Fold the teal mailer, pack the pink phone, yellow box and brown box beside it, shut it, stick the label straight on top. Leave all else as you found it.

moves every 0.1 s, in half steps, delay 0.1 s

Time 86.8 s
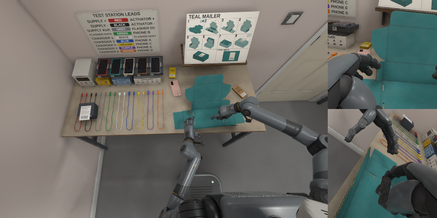C567 R592750343500600500400500507000t535577595i530610620m506540565r487538560e677680280 L552754328560570540540517410096t517524616i530382616m506381617r481381614e504723202

R504498499501500501500
hold
R500500500
hold
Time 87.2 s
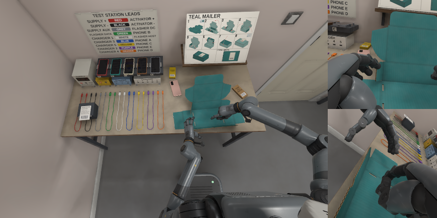C567 R593750342500600500400500507000t535577595i530610620m506540565r487538560e676680280 L552753327559570540540518410096t517524616i530382616m506381617r481381614e503723202

R497500500 L497500500
hold
R500500500
L499500499
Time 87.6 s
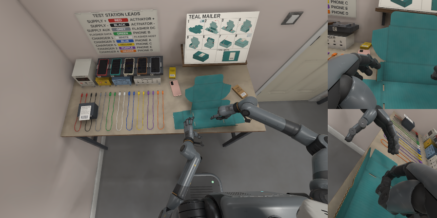C567 R593750342500600500400500507000t535577595i530610620m506540565r487538560e676680280 L552753327560570540540518410096t517524616i530382616m506381617r481381614e503723202

hold
hold
Rt500493508i500499501m500499504r500500501
Rt497472523i500498502m500501524r501497514
